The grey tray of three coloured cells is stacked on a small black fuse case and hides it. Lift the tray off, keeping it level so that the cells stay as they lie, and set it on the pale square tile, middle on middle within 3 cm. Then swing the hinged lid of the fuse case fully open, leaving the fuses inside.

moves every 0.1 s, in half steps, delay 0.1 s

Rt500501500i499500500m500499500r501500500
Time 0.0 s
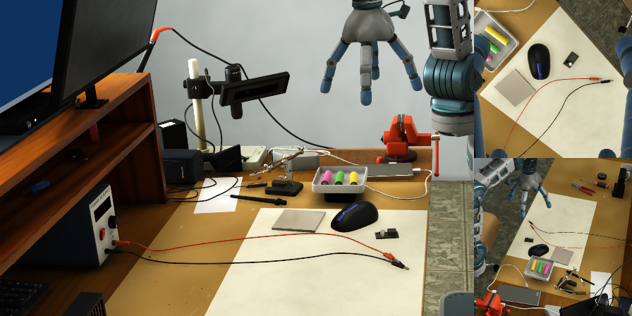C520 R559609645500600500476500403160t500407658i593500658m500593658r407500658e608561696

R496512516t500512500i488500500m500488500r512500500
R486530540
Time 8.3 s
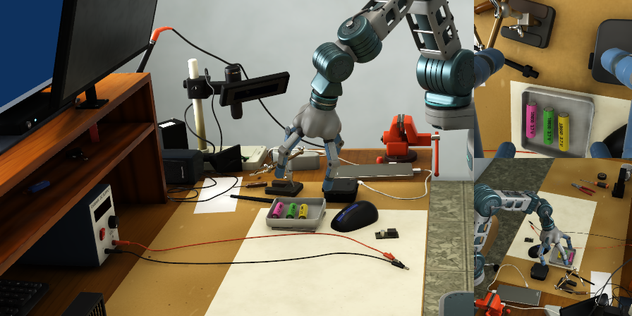C520 R527662677471595515557530423134t500423658i577500658m500577658r423500658e597565702

R522492511512464509500
R523492511512464509500
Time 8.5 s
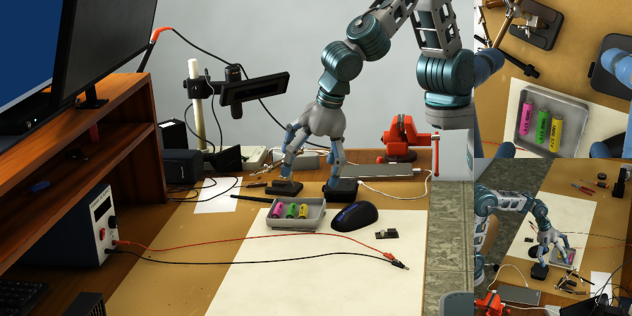C520 R529661679465592515567536436134t500423658i577500658m500577658r423500658e601563704

R526492510512464507500
R528494511512466507500
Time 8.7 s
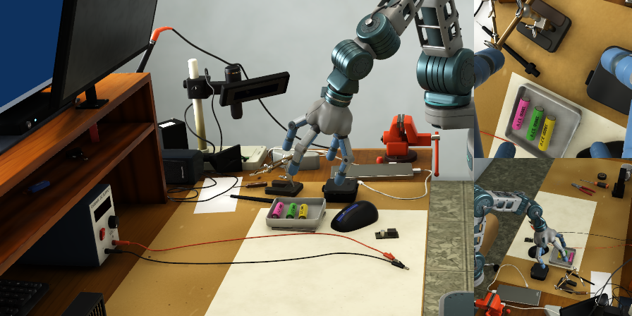C520 R532660680460591514574541447134t500423658i577500658m500577658r423500658e604562707

R530494510512466509500
R534494511512464509500
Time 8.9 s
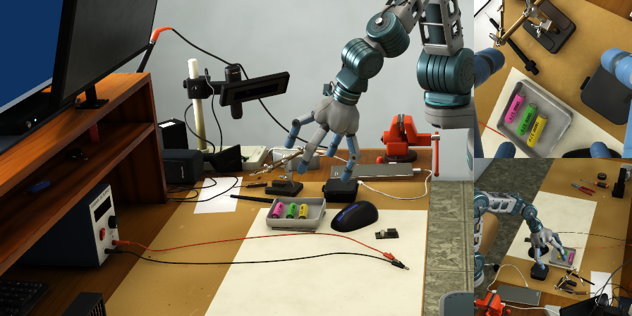C520 R534660681456589513578544456134t500423658i577500658m500577658r423500658e608561710

R536496512510464506500
R538502513510466506500
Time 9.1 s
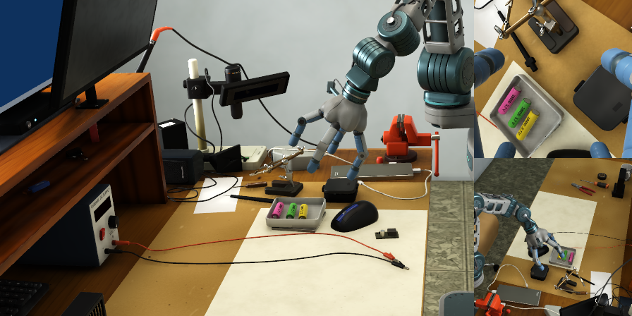C520 R539659682451587509582550472134t500423658i577500658m500577658r423500658e611560714

R540510514510466506500e521498540
R534520511509474506500e510500530
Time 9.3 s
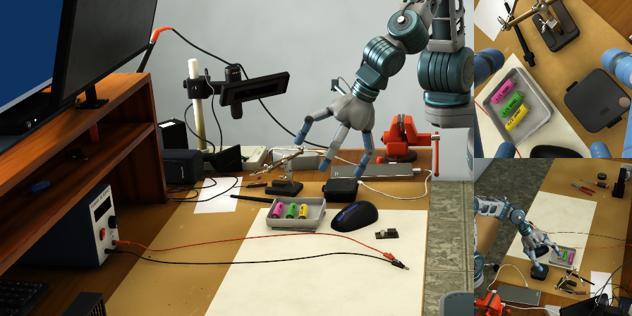C520 R542659683448585507584552482134t500423658i577500658m500577658r423500658e614559719

R525528512505482504500e502502512
R514522503e499502502
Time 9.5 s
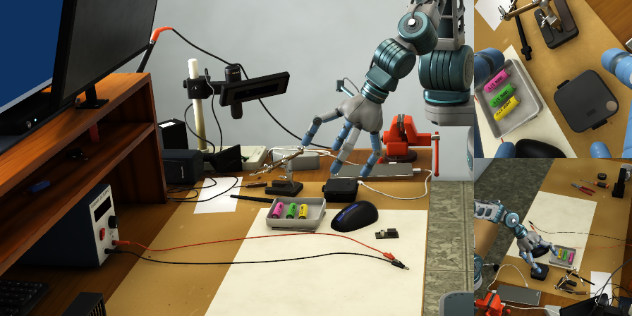C520 R545662685446584505584554491134t500423658i577500658m500577658r423500658e614560720

hold
R500500500500500500500
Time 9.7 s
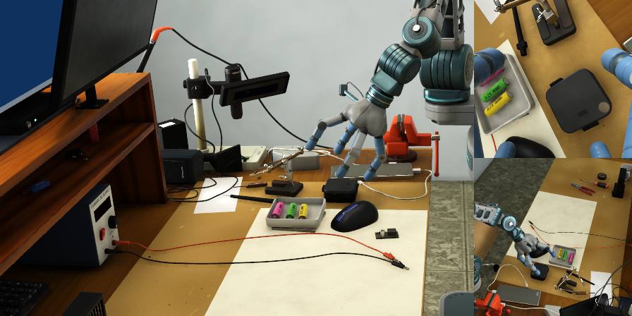C520 R546664685445584504583555493134t500423658i577500658m500577658r423500658e614560720

hold
R500504500
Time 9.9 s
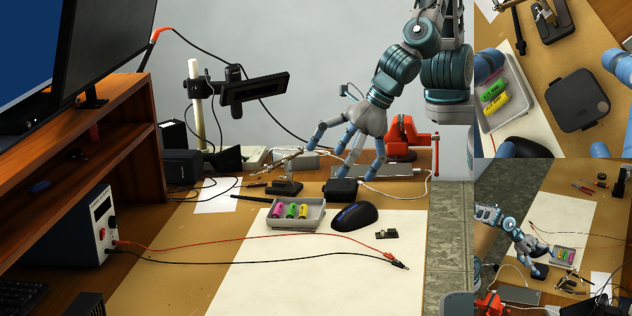C520 R546664685445584504583555494134t500423658i577500658m500577658r423500658e614560720

R497522501
R493540502
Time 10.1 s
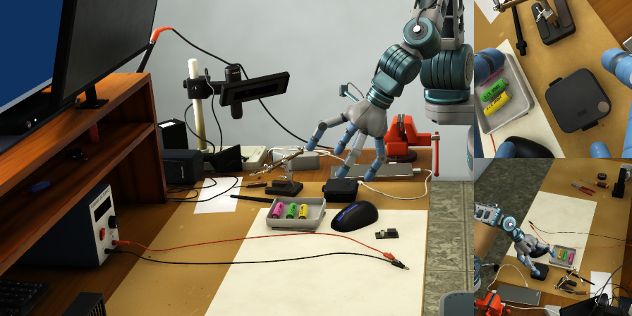C520 R546665685445584504583555493134t500423658i577500658m500577658r423500658e613560718

R488542502e478514474
R485534505e481516484
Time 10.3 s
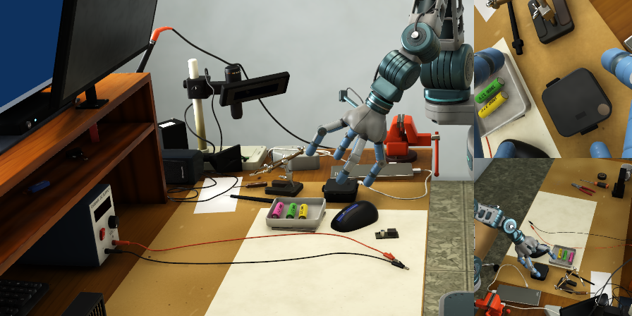C520 R545670685445584504583555494134t500423658i577500658m500577658r423500658e611561715

R482518508e485514494
R479504505
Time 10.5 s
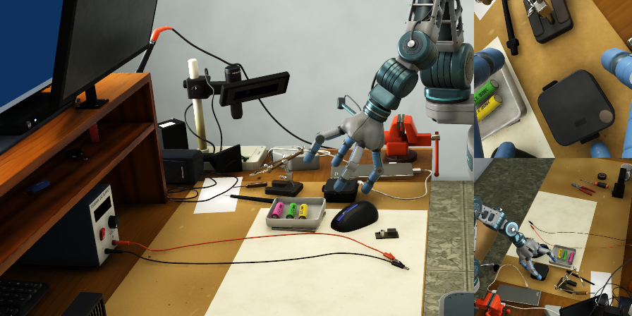C520 R544673686445584504583555493134t500423658i577500658m500577658r423500658e609563714

R486494503
R495486502
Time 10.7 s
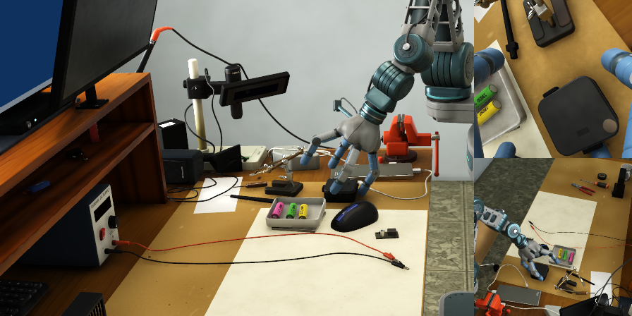C520 R541672686445584504583555494135t500423658i577500658m500577658r423500658e608563714

R500474500
R500464500
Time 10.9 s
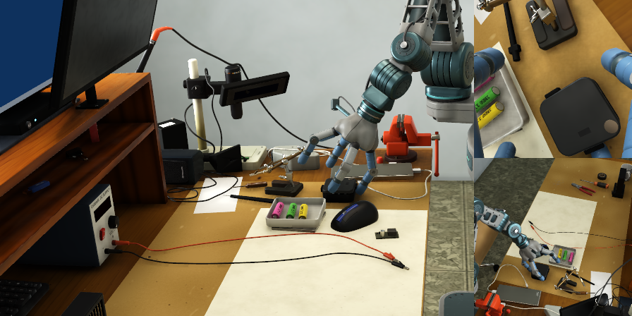C520 R541671686445584504583555493135t500423658i577500658m500577658r423500658e610562716

R493456502501500503500
R485448505500500504500
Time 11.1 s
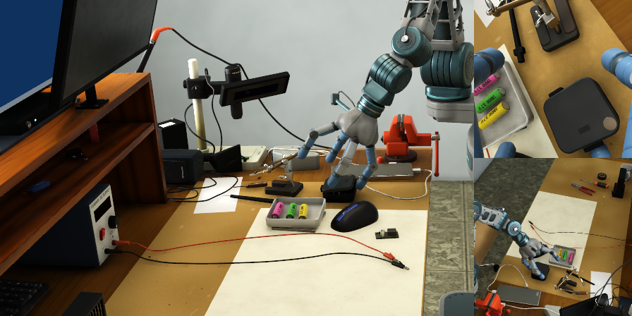C520 R541665686445583504583555494135t500423658i577500658m500577658r423500658e611561719

R476444508500500504500
R466444510500500506500
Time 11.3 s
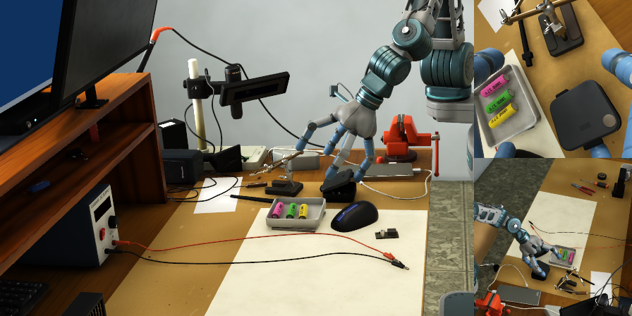C520 R538659687443582504582557494135t500423658i577500658m500577658r423500658e613560722

R454454512502500507500
R445462515
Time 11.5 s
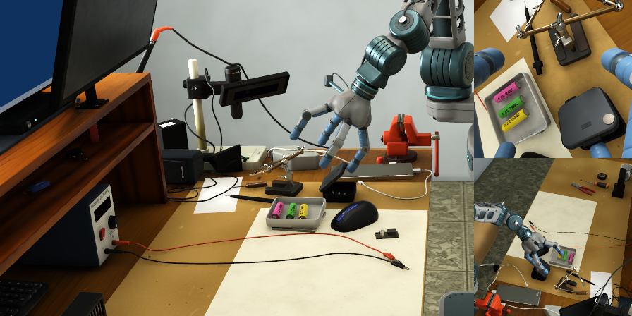C520 R535655688442581504581558494135t500423658i577500658m500577658r423500658e614560724

R442476516500500504500
R445490515500500506500
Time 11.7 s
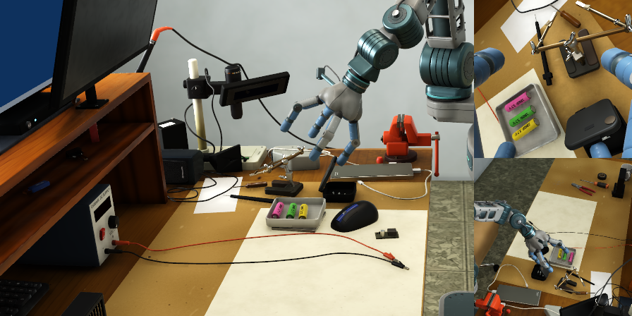C520 R528651689441581505580559494135t500423658i577500658m500577658r423500658e612561724

R452500513500500506500
R460506510500500504500
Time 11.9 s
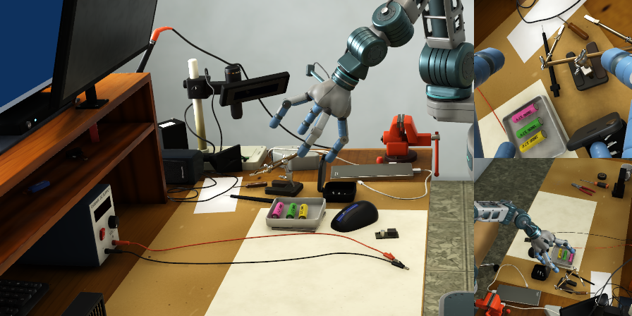C520 R523651691439579505579561494135t500423658i577500658m500577658r423500658e609561723

R471506508500500504500
R483504506
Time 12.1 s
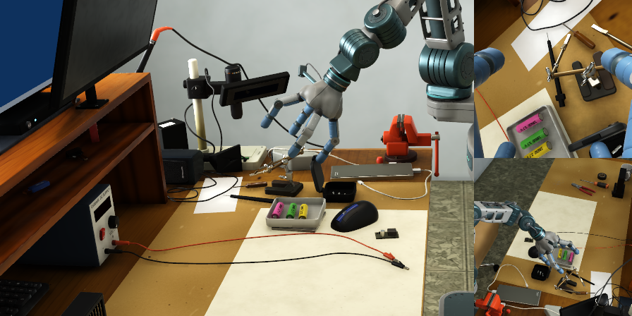C520 R519651692438579505578562494135t500423658i577500658m500577658r423500658e608562722

R492500503
hold
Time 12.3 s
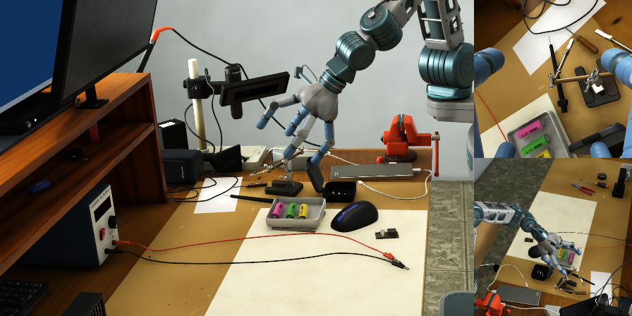C520 R517652692438578505578563494135t500423658i577500658m500577658r423500658e607562722

R512494496
R526488493499500497500
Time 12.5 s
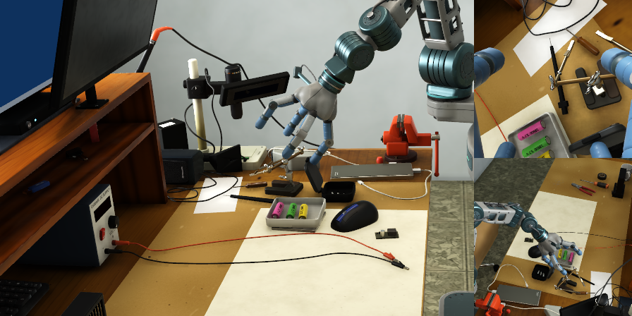C520 R518651692438578505578563494135t500423658i577500658m500577658r423500658e608562722

R543476489498500493500
R555468485499500491500
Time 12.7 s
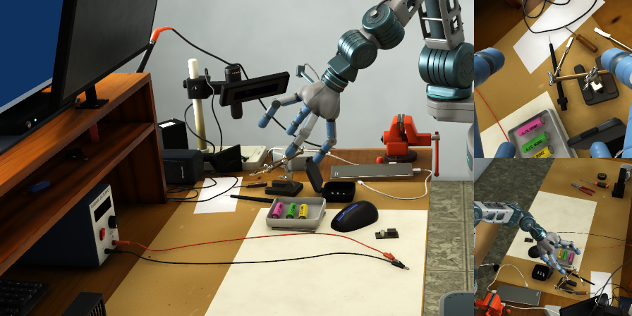C520 R521650692438579504579562494135t500423658i577500658m500577658r423500658e611561724

R563462482501500492500
R563462482500500494500
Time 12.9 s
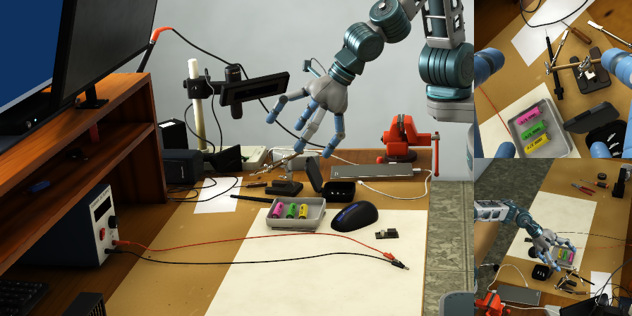C520 R529645689441581504581559494135t500423658i577500658m500577658r423500658e615560727

R551470486
R536480491
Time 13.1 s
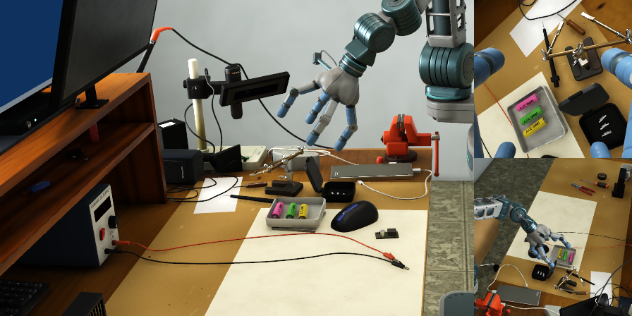C520 R534642688442581504581558494135t500423658i577500658m500577658r423500658e618559729

R519490495
hold
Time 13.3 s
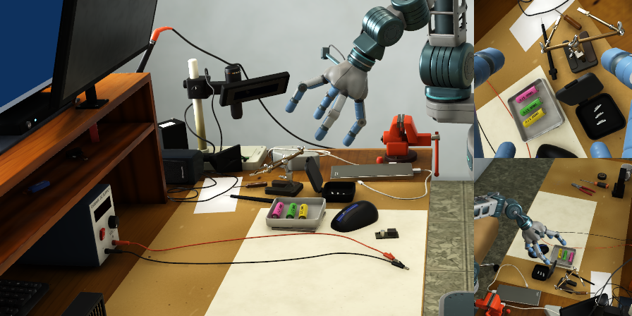C520 R537640687442582504581558494135t500423658i577500658m500577658r423500658e619559730

hold
hold
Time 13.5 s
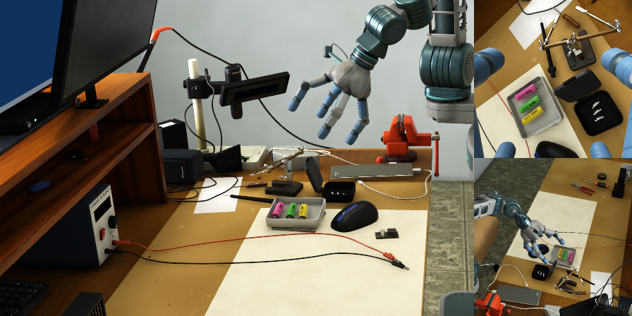C520 R537640687443582504582558494135t500423658i577500658m500577658r423500658e619559730

hold
hold
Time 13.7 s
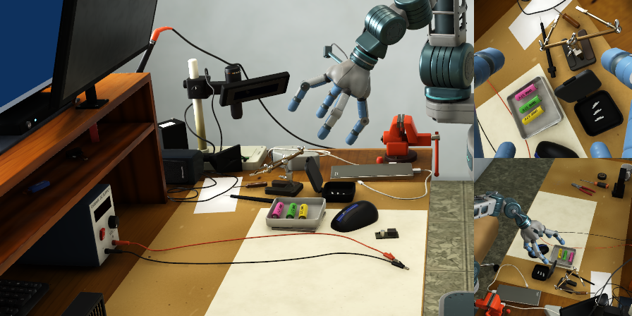C520 R537640687443582504582558494135t500423658i577500658m500577658r423500658e619559730

hold
hold
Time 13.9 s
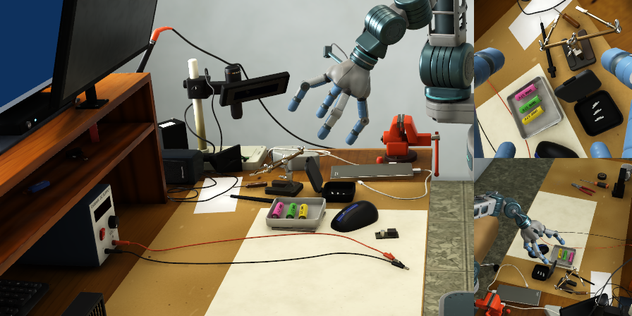C520 R537640687443582504582557494135t500423658i577500658m500577658r423500658e619559730

hold
hold
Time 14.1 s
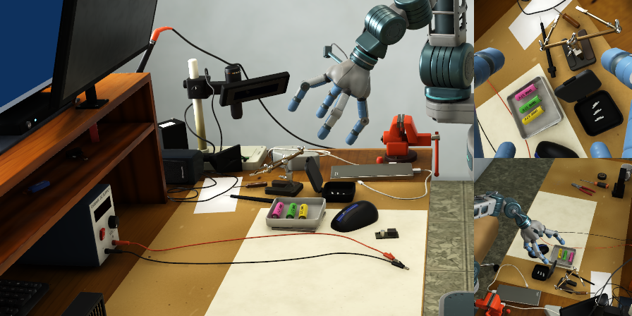C520 R537640687443582504582557494135t500423658i577500658m500577658r423500658e619559730

done
